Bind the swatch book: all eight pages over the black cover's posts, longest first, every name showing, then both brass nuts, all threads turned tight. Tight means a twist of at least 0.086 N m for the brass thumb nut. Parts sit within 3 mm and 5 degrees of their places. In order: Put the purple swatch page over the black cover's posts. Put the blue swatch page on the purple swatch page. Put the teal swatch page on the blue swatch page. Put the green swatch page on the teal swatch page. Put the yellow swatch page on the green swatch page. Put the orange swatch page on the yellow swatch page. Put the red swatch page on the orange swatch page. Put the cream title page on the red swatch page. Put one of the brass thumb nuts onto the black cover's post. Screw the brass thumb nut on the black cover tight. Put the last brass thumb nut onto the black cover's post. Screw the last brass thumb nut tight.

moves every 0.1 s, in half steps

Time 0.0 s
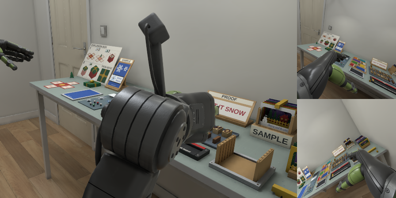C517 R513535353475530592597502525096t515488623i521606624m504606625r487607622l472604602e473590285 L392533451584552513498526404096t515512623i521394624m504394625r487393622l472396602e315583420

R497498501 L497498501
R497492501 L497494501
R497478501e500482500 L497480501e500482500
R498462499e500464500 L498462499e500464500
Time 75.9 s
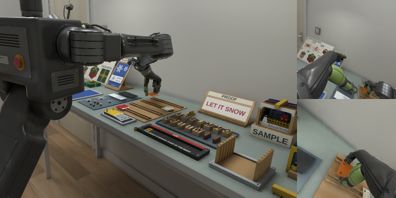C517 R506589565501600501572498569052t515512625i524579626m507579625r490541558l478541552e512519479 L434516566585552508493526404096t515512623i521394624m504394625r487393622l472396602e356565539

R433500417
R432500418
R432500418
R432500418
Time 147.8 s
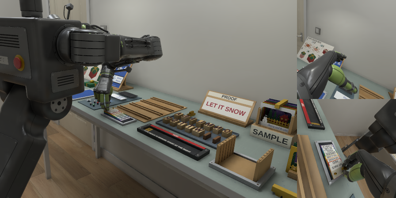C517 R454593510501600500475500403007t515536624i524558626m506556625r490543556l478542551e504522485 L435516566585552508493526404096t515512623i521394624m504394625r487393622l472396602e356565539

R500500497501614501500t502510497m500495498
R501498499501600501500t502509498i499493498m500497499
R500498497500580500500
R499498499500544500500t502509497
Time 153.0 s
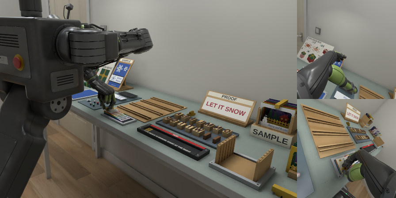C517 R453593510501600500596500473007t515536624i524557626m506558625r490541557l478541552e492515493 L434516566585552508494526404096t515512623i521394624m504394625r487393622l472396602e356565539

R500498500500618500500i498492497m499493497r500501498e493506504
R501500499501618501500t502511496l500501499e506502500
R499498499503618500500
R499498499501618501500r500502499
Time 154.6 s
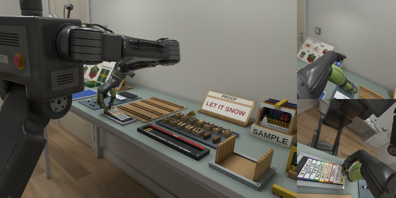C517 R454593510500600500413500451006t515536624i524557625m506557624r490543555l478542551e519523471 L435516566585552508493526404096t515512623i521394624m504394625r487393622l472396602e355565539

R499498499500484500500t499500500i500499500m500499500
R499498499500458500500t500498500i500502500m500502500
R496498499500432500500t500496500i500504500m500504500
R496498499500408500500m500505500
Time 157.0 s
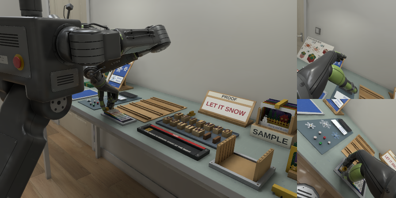C517 R454593509500600500553500585019t515530625i523564625m507564625r490540566l479539559e509512482 L434516566585552508493526404096t515512623i521394624m504394625r487393622l472396602e356565539

hold
R501498499t500507500i500495500m500495500
Rt500502499i500496500m500494500
Rt500505498i500498499m499498499
Rt501510497i499497499m499497498r500501498l500501499
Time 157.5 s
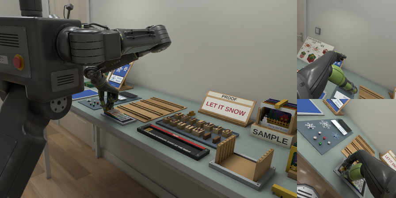C517 R454593510500600500552500585010t515534625i524559626m506559626r490540566l479539559e509512481 L434516566585552508493526404096t515512623i521394624m504394625r487393622l472396602e356565539

R500498497500506500500t501514496i499496498m499496497r500500497l501500497
R500498497500532500500t501512496l501501497
R499500499500562500500i499494498r500500497
R499500499501590499500r500500497l500500498
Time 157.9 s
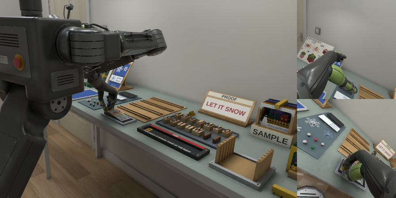C517 R454593509500600500577500564007t514537624i524559625m506559625r490540562l479540556e505516484 L435516566585552508493526404096t515512623i521394624m504394625r487393622l472396602e356565539

R499500499500608497500t502510497l500500498e438518543
R499498499499616499500r500500497l500500498e432480543
R499498499501618499500e444468531 Le500500500
R499498499503618500500t503510497r500501497l500501498e469494517
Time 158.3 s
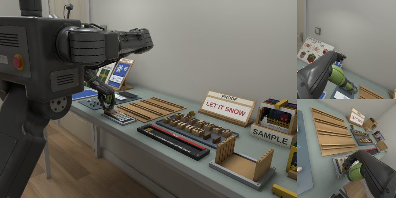C517 R453593510500600500600500494007t514537624i524559625m506559625r491540559l479540554e493515492 L434516566585552508493526404096t515512623i521394624m504394625r487393622l472396602e356565539

R501498499500618500500e492510506
R501498499500618500500e503506500
R500498497500616500500m500495498r499501499l500501498
R500498497501616501500
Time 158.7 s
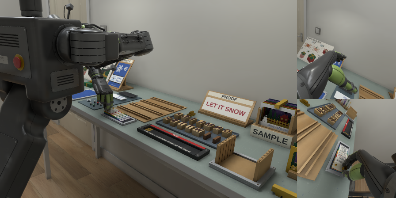C517 R453593510501600500550500413007t514537624i524559625m506559625r490541557l478541552e493518492 L434516566585552508493526404096t515512623i521394624m504394625r487393622l472396602e356565539

R500498497501616501500t504508498m500496498r499501499
R500498497500616500500t504506499i499496499m500497499r500501499
R500498497500618500500r500501500l500500501
R500500497501616501500t503507498
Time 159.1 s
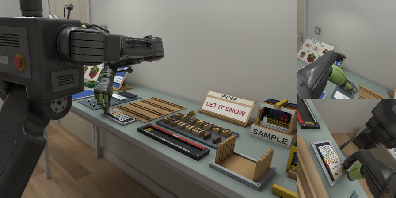C517 R454593510501600500465500406007t515537625i524559626m506559625r490542557l478542551e504522485 L435516566585552508493526404096t515512623i521394624m504394625r487393622l472396602e356565539

R500500497501614501500i499495498
R500498497500600500500
R500498497500580500500t503509497i498494498
R499498499500546500500t503507498i499496499
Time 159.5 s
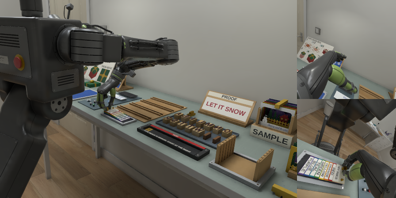C517 R454593510500600500416500445007t514536624i524558625m506558625r490542557l478542552e517523473 L435516566585552508493526404096t515512623i521394624m504394625r487393622l472396602e355565539

Rt504508498i499496499
Rt505509498
Rt505510497i498495498m500497499
Rt504511497i498494498r500501499l500500499
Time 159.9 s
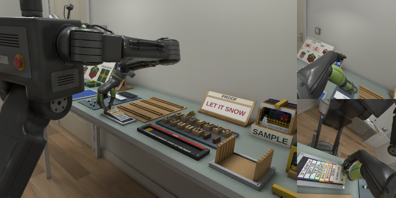C517 R454593510500600499413500451007t514536624i524559625m506558625r490543557l478542552e519523471 L435516566585552508493526404096t515512623i521394624m504394625r487393622l472396602e356565539

R499498499500500500500
hold
R499498499
hold
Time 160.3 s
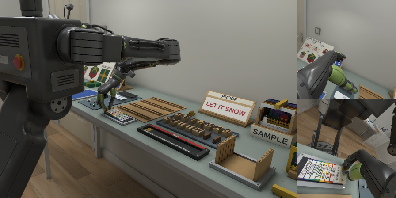C517 R454593510500600499412500452007t514537625i524559625m506558625r490543556l478542551e519523471 L435516566585552508493526404096t515512623i521394624m504394625r487393622l472396602e356565539

Rt504509497i499495498
R499498499501494499500t502504499i499498499m500499499
R497498500503486500500t500499500i500501500m500501500
R496498499501462501500t500497500i500503500m500503500
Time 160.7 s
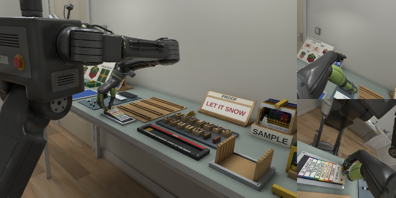C517 R454593510500600500416500446009t514535625i524560625m506558625r490543556l478542551e518523472 L435516566585552508493526404096t515512623i521394624m504394625r487393622l472396602e356565539

R496498499500438500500t500495500i500504500m500505500
R497498497501412499500t500494499i500505500m500505500r500498503l501499503
R499498499501394499500i500502500r500499503
R500498497499386499500t500498500r500498506l501498506
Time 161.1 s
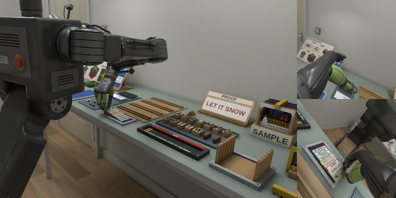C517 R453593510500600501468501405020t514529624i524564625m506564625r490542559l478540553e508523482 L434516566585552508494526404096t515512623i521394624m504394625r487393622l472396602e356565539

R500498497499382499500
R501498496499382499500t501501500r500500504l500500503
R501498496500384500500r500500502l500500502
R503498497500384500500r500500502e461470523
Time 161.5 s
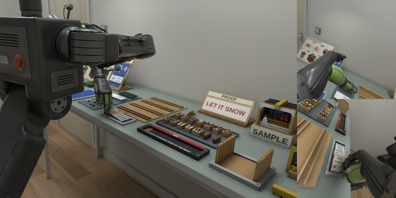C517 R453593510499600500553501415019t515530624i524564625m506564625r490541564l478539558e495521491 L434516566585552508493526404096t515512623i521394624m504394625r487393622l472396602e356565539

R503498497500384497500l500500502
R501498496499386499500r500500502l501500501e482478510
R501498496500386500500r500499501
R503498497500386500500r500499501
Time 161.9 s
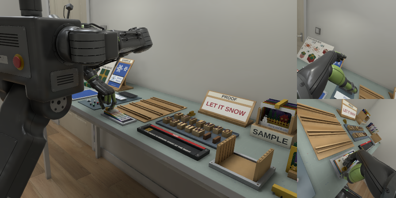C517 R454593510500600500599500486019t515530624i524564625m506564625r490541566l479539559e492514493 L434516566585552508493526404096t515512623i521394624m504394625r487393622l472396602e355565539

R503498497500386500500e520468489
R501498499499386501500
R500498497499386501500e551482469
R500498497500398500500e570510457
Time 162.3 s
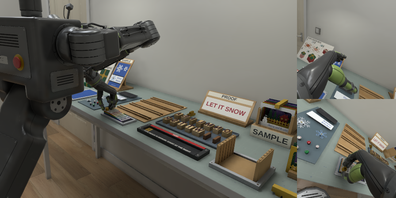C517 R454593509500600499576500565019t515530624i524564625m506564625r490540566l479539559e498508489 L434516566585552508493526404096t515512623i521394624m504394625r487393622l472396602e356565539

R500498497500416500500e576532449
R500498497500448500500
Re521510484
hold
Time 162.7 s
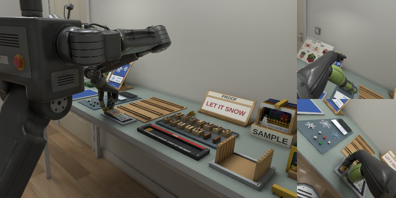C517 R454593509500600499552500585019t515530624i524564625m506564625r490540566l479539559e509512482 L435516566585552508493526404096t515512623i521394624m504394625r487393622l472396602e356565539

hold
hold
hold
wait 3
R503498497t500504500i500495500m500496500
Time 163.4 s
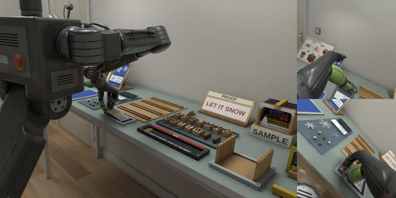C517 R454593509500600499553500585019t515530624i524563625m506564625r490540566l479539559e509513482 L434516566585552508493526404096t515512623i521394624m504394625r487393622l472396602e355565539

R504500499503500500500
Rt500504500i500495500m500496500
Rt500501500i500495500m500496500
R500498497t500499500m500496500
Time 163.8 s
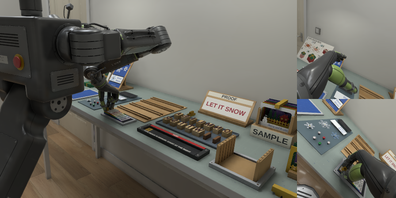C517 R454593510500600501553499585011t515532624i524558626m506558625r490540566l479539559e509513481 L434516566585552508493526404096t515512623i521394624m504394625r487393622l472396602e355565539

Ri500500499m500496500
Ri499501499m500496500
Rt500501500i499498499m501500500
Rt501509498i499493499m500497498r500500499l500500499
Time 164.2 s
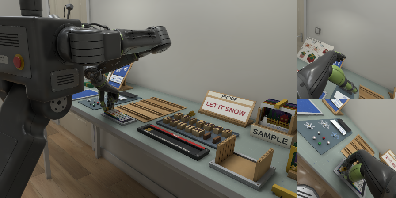C517 R454593510500600501553499585011t515531624i524559625m506556626r490540566l479539559e509513481 L435516566585552508493526404096t515512623i521394624m504394625r487393622l472396602e355565539

Rt501514496i499491498m500495497r500500497l500500497
Rt501512497
R499498496t501513496i498491497r500500497
Rt502515495i497490496m499494497r500500497l501501498
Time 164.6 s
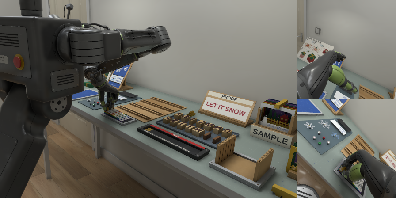C517 R454593509500600501553499585007t515534624i524557626m506556625r490540562l479539556e509513481 L435516566585552508493526404096t515512623i521394624m504394625r487393622l472396602e355565539

Rl501501498
Ri497489496r500500497l501501498
Rt503515495i498488496m500494498l500500498
R500498497500504500500r500501497l500500498
R500498497499514501500
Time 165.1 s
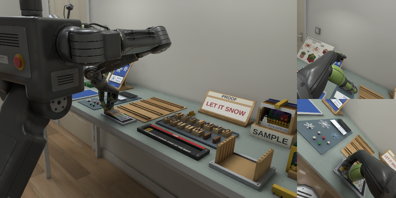C517 R454593509500600501554499584006t515535624i524557626m506554624r490540559l479540553e509513481 L435516566585552508493526404096t515512623i521394624m504394625r487393622l472396602e355565539

R499500499499524501500i497487495l500501498
R497500497500532500500t503517494i496486495m500495497r499501498
R497500497501536499500t503516494i497487495
R499500499500536500500t504518493i497486494m500494497r500501499l500501499
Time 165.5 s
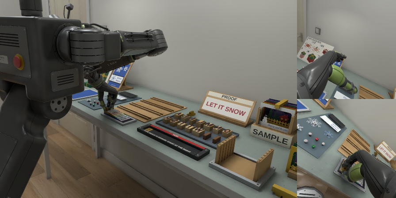C517 R454593509500600501571500570006t513535624i524557626m506554624r490541556l478541551e505517484 L435516566585552508493526404096t515512623i521394624m504394625r487393622l472396602e355565539

R499500499500536500500t505521492i497485494m500492496r500502499
R497498497500538500500t506522492m500491496
R497498497500536500500
R499500499500536500500t507521492m499490495e483512511
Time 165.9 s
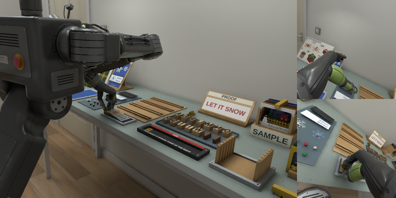C517 R454593509500600500587500549005t513536624i526555625m507556625r490543556l478542551e502521487 L435516566585552508493526404096t515512623i521394624m504394625r487393622l472396602e355565539

R499500499500534500500e482498513
R500500497500530500500e480480514
R500500497500520500500t510521492i495487494m500489494
hold
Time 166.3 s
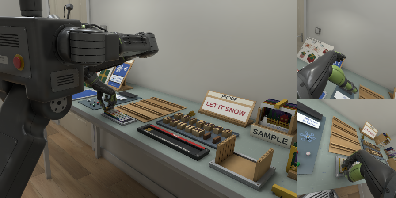C517 R454593510501600500596499529004t511536623i525554625m506556625r490543556l478542551e498519490 L434516566585552508493526404096t515512623i521394624m504394625r487393622l472396602e356565539

hold
hold
R499498496t506511496i498493497m499494497
Rt500501500i501500500m499500500
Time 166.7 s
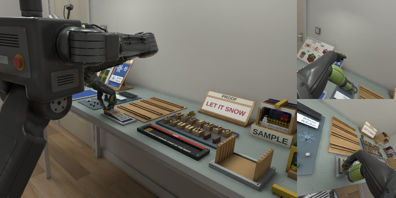C517 R454593510500600500596500529005t511536623i524555625m507557625r490543556l478542551e498519490 L434516566585552508493526404096t515512623i521394624m504394625r487393622l472396602e356565539

Rt500498500i500502500m500502500
Rt500496500i500504500m501504500
Rt502493500i500509500m501506500r500499502l500499501
Rt503495501i500509500m500506500r500496503l501497503
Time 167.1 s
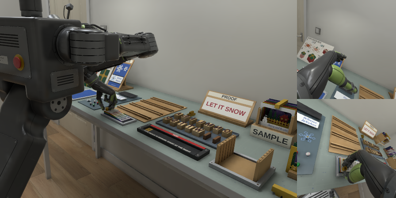C517 R453593509500600500596500529017t512531623i525562625m507563625r490542557l478541551e498519490 L434516566585552508493526404096t515512623i521394624m504394625r487393622l472396602e356565539

Ri499508500r500499505l500499504
Rt502500501i499502500m499501500r500499504l500499503
Ri499499500r500501505l500499506
Rt501500500m500499500r500499505
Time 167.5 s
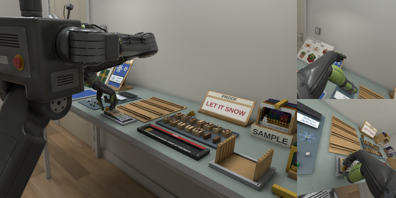C517 R454593509500600500596500529021t514529625i524565626m506565625r490541563l478539557e498519490 L434516566585552508493526404096t515512623i521394624m504394625r487393622l472396602e356565539

Rt501500500m500499500
Ri500499500r500500502l501500501
Rr500500501
hold
hold
R501498499
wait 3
R501498499500496500500
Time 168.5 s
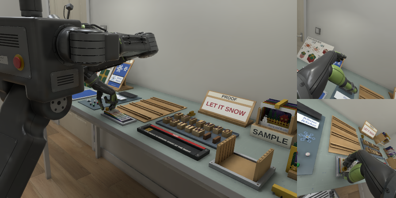C517 R454593510500600500596500529020t515529625i524564626m506564625r490540566l479539559e498519490 L434516566585552508493526404096t515512623i521394624m504394625r487393622l472396602e356565539

R501498499500486500500
R503498497501470501500
R503498497501456501500
R503496497500440500500
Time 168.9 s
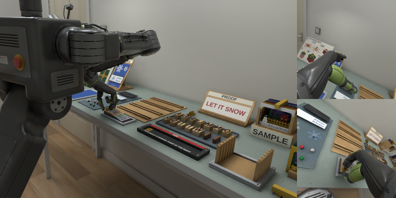C517 R454593510500600500588500548020t515529625i524564626m506564625r490540566l479539559e500516488 L434516566585552508493526404096t515512623i521394624m504394625r487393622l472396602e356565539

R503498497500428500500
R501498496500432500500e539482469
R499498496500448500500e542500469
R500498497500470500500
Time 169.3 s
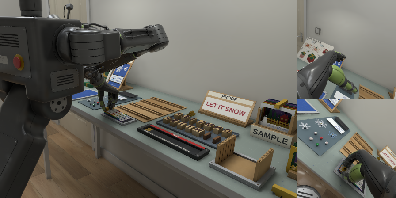C517 R454593510500600500556500583020t515529625i524564626m506564625r490540566l479539559e508512482 L435516566585552508493526404096t515512623i521394624m504394625r487393622l472396602e355565539

hold
hold
hold
hold
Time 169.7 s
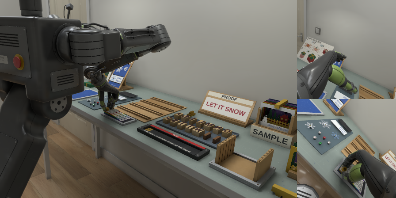C517 R454593510500600500552500585020t515529625i524564626m506564625r490540566l479539559e509511481 L434516566585552508493526404096t515512623i521394624m504394625r487393622l472396602e355565539

hold
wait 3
Rt500505500i500495500m500495500
R500500497
Rt500505500i500494500m500495500
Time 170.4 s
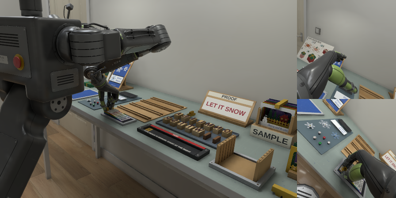C517 R454593509500600500552500585012t515533625i524560626m506560625r490540566l479539559e509512482 L434516566585552508493526404096t515512623i521394624m504394625r487393622l472396602e355565539

Ri500494500m500494500
Rt500500499i500498500
Rt500502499i500498499m500499499
Rt501512497i499494498m500496498r500500499l500500499
Rt502520494i498490497m499493496r500500497l500500497
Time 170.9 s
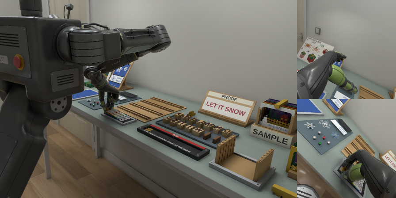C517 R454593510500600500553500585009t515533624i524558626m507557625r490540566l479539559e509512482 L435516566585552508493526404096t515512623i521394624m504394625r487393622l472396602e355565539

Rl501500497
R500498497500508500500i497490496m499492496r500500497
R501498499500520500500t503517494r500500497l501501497
R501498499500528500500
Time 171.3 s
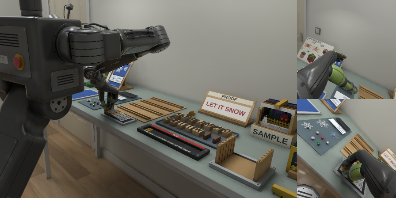C517 R454593509500600500556500583007t514535624i524557626m506556625r490540562l479539556e508513482 L434516566585552508493526404096t515512623i521394624m504394625r487393622l472396602e355565539

R500500497500532500500t504517494i498489496r500500497l500500498
R499500499500534500500m500494498r500501497l500500498
R499498499500534500500
R500498497500534500500t506519493i497488496m500493497r500501498l500501498
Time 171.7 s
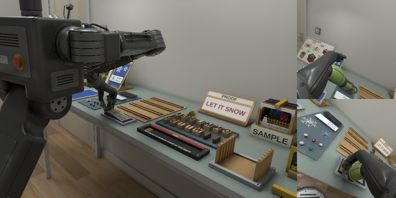C517 R454593510500600500576500564006t512536624i524557626m506556625r490541558l479540553e504517485 L434516566585552508493526404096t515512623i521394624m504394625r487393622l472396602e355565539

R500498497500534500500t506517494i497490496r499501498
R500500497500534500500l500501499
R500500497500532500500t507517494r499501499l500501499
R500498497500528500500t507519493i498490496r500502499e480500511
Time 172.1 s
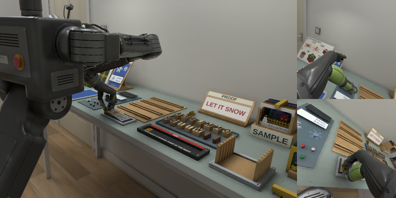C517 R454593510500600500590500543005t512536624i524556625m506557625r490542556l478541551e501521487 L434516566585552508493526404096t515512623i521394624m504394625r487393622l472396602e355565539

R500498497500524500500t508521492i498490496m500490495e482482513
Rt509523491i497489496m500488494
R500498497501504501500t509523491
Ri497489495m499487493
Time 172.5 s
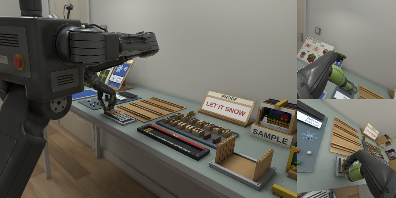C517 R454593510500600500594500533005t512536624i524555625m507557626r490543556l478541551e499518489 L434516566585552508493526404096t515512623i521394624m504394625r487393622l472396602e356565539

Ri497488495
Rt507518493i498491496m499490495
Rt503506498i499497499m500497498
Rt500499500i500502500m500501500
Rt500497500i500504500m500503500
Rt501495500i500505500m500505500
